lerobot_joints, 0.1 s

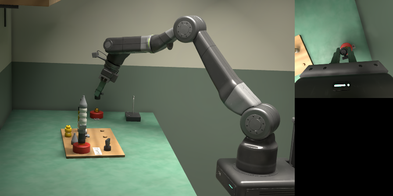R joints 40 51 47 12 60 -29, 609 -495 995, 40 -11 -91, -26 -96 0, 22. Torso joints 424. Camera 784 1613 1444, -18 -96 -21, -98 17 5
{"j1.pos": 40.1, "j2.pos": 51.3, "j3.pos": 46.6, "j4.pos": 11.8, "j5.pos": 60.0, "j6.pos": -28.7, "grip.pos": 20, "t1.pos": 423.8}

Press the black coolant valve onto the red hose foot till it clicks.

{"j1.pos": 40.8, "j2.pos": 53.0, "j3.pos": 45.7, "j4.pos": 12.1, "j5.pos": 59.0, "j6.pos": -29.4, "grip.pos": 0, "t1.pos": 423.9}
